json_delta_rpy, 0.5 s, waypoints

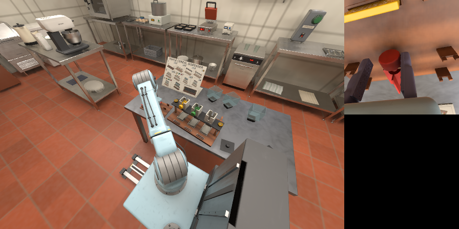R 511 -441 45, 0 0 -100, 100 1 0, 47. Base. Camera -20 118 777, 34 -55 -76, -85 -52 0

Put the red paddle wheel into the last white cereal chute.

{"arm": {"position": {"x": -1.9, "y": 0.0, "z": -6.8}, "rotation": {"roll": 0.0, "pitch": 0.0, "yaw": -0.1}}, "base": {"forward": -0.1, "left": 0.0, "turn_left": 0.0}}
